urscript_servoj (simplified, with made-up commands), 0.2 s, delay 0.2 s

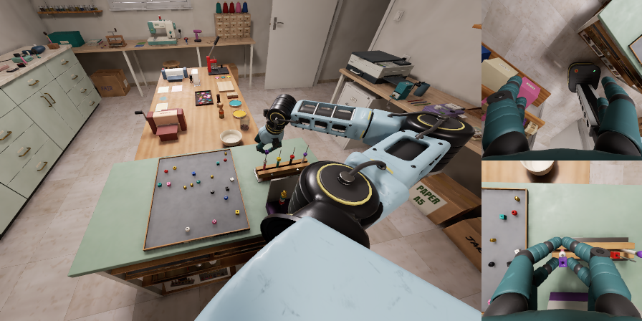R joints 90 120 -97 124 -111 69 -41, 321 -547 163, 28 -24 -93, -65 -76 0, 0, tips 19 -6 130, 19 7 130, -19 15 131, -19 -12 131. L joints 124 70 -98 109 -71 109 -49, 402 318 359, 0 0 -100, 0 -100 0, 112, tips 19 66 131, 19 -66 131, -19 -66 131, -19 66 131. Torso joints 738. Base. Head -54 46. Camera 99 -66 620, 40 -57 -72, -81 -58 0
right: servoj([1.5653, 2.1024, -1.6983, 2.1723, -1.9302, 1.2004, -0.7146])
right: rq_move(255)
right: set_thumb([0.019, -0.006, 0.130])
right: set_index([0.019, 0.007, 0.130])
right: set_middle([-0.019, 0.015, 0.131])
right: set_ring([-0.019, -0.012, 0.131])
left: servoj([2.1668, 1.2291, -1.7020, 1.9008, -1.2325, 1.9110, -0.8537])
left: rq_move(0)
left: set_thumb([0.019, 0.066, 0.131])
left: set_index([0.019, -0.066, 0.131])
left: set_middle([-0.019, -0.066, 0.131])
left: set_ring([-0.019, 0.066, 0.131])
set_torso([0.738])
set_base([0.000, 0.000, 0.0000])
set_head([-0.9495, 0.8009])

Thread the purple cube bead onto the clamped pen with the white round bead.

right: servoj([1.5614, 2.0784, -1.8220, 2.1466, -2.0139, 1.0975, -0.6715])
right: set_thumb([0.019, -0.005, 0.129])
right: set_index([0.019, 0.004, 0.129])
right: set_middle([-0.019, 0.009, 0.129])
right: set_ring([-0.019, -0.006, 0.129])
left: servoj([2.1655, 1.2306, -1.7029, 1.9030, -1.2337, 1.9093, -0.8536])
set_torso([0.739])
set_base([0.000, 0.000, -0.0001])
